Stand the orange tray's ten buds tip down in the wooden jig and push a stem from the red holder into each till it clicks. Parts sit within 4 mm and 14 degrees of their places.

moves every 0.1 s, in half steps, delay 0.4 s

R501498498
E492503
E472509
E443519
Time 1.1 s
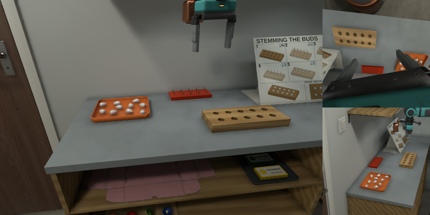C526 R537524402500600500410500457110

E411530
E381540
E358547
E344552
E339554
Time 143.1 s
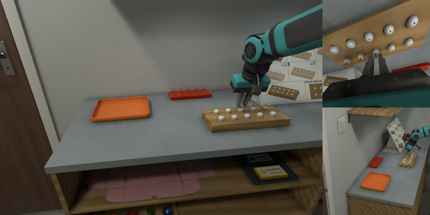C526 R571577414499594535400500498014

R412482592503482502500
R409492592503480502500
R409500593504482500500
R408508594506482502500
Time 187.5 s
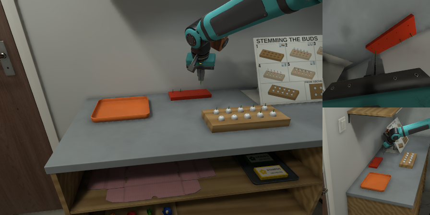C526 R543565455515586548405499531001

R568500379500498498500
R566508379500496500500
R566518381
R560530393
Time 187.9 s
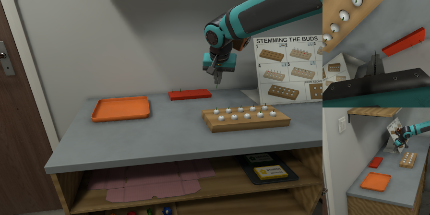C526 R556562431515586548405500530001

R551540409
R533542440
R519536467
R507522488
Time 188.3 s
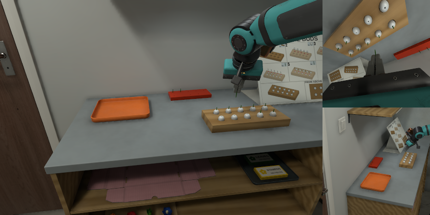C526 R567564412514586549404499528001

hold
hold
hold
R498500496
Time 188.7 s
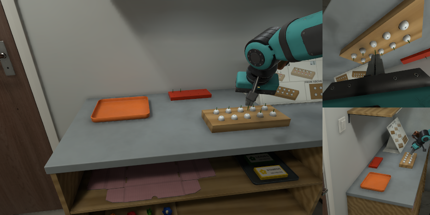C526 R573572402514586549404499528001

R498504496
R498508496
R500510498
R500510498
R502510498
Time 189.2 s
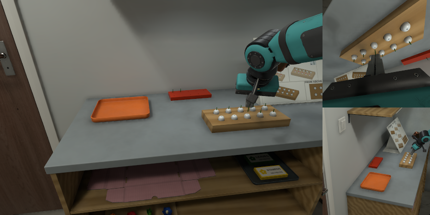C526 R573572401514586549404500528001

R502512498
R504512498
R502512498
R502512498
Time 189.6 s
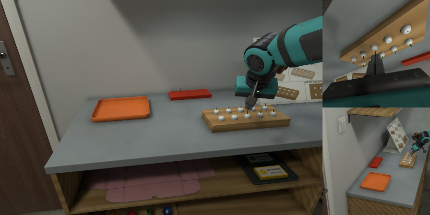C526 R572574401514586549404500528001

R502512498
R502510498
R500508498
R500506498
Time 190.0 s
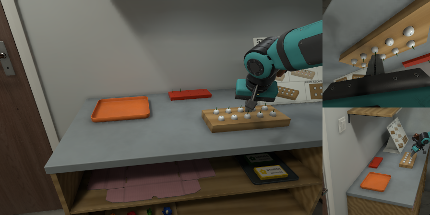C526 R573577401514586549404500528001

hold
hold
R500500498
R500494498
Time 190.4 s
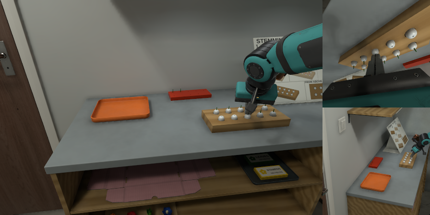C526 R573579401514586549404500528001

R500490498
R500488498500498500500
R500490498
hold
hold
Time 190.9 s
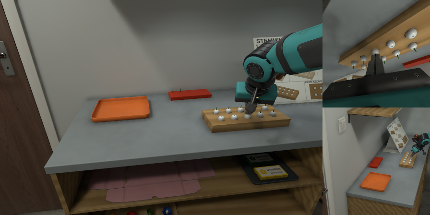C526 R573578401514586549404500528001

hold
R502500500
R502504500
R500506498
R500504498500500500513
hold
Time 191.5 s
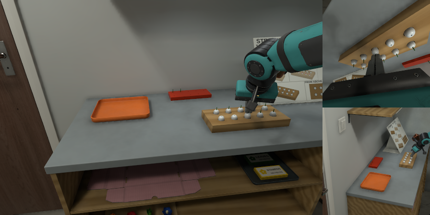C526 R573577401514586549404500528001

hold
hold
R500496498
R500486498
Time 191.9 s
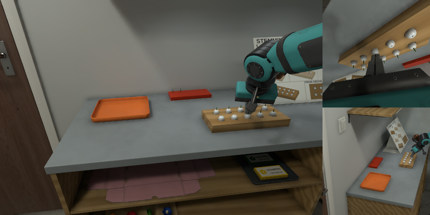C526 R573578401514586549404500528008

R498472500
R489456513
R478444532
R455446563500498500500
R437454588
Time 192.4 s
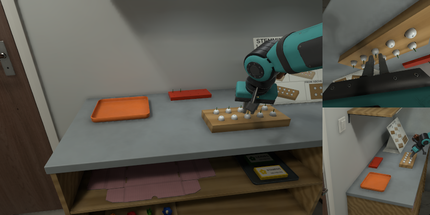C526 R573578401514586549404500528014

R424470607502496500500
R421482612502494500500
R420490612502494500500
R420494611502494500500
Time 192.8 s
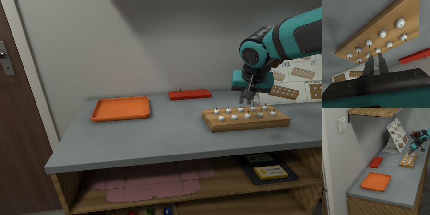C526 R569569406514586549404500527014

R418500612504494500500
R420504614504494500500
R419510614
R420514611502496500500
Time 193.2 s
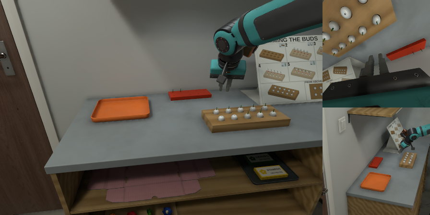C526 R555565427512586549403500524014

R420520611504494500500
R424524609504494501500
R428532601
R439538586502496500500
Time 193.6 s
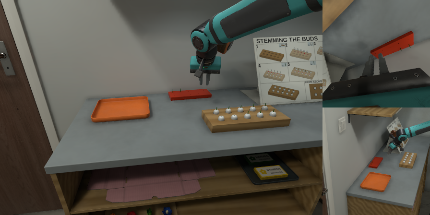C526 R540566448511585551402500521014

R457538558
R477532533
R490518513
hold
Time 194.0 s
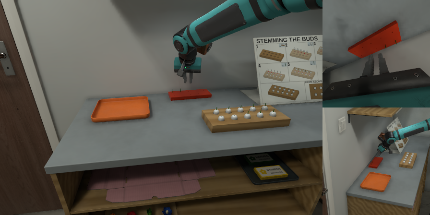C526 R526571468510585552402500519014

hold
hold
hold
hold
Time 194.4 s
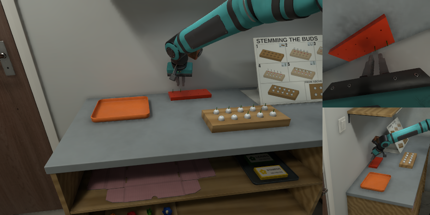C526 R520578476509585552402500517014

R502498498
hold
hold
R502496498
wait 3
R500500498
R500504500
R502510500
